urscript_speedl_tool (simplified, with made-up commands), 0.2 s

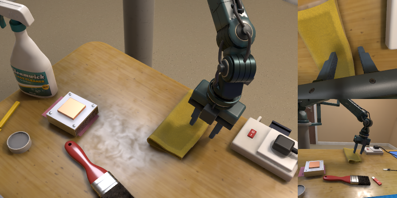R 148 643 481, -14 99 10, 81 17 -57, 45. Camera 1423, 2 75 66, 100 -2 0

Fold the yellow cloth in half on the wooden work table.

speedl(in_tool([0.000, -0.030, -0.153, -0.21, 0.02, 0.00]), a=5)
rq_move(57)
